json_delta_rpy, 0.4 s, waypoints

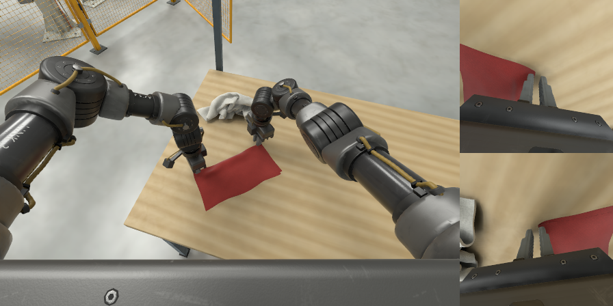R 629 -109 22, 0 0 -100, -88 -47 0, 13. L 507 121 22, 0 0 -100, 88 47 0, 13. Base. Head 0 58. Camera 119 0 746, 53 0 -85, 0 -100 0

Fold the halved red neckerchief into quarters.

{"right": {"position": {"x": 17.0, "y": 9.4, "z": 11.3}, "rotation": {"roll": -0.5, "pitch": 0.0, "yaw": 0.0}}, "left": {"position": {"x": 16.9, "y": 9.4, "z": 10.9}}}
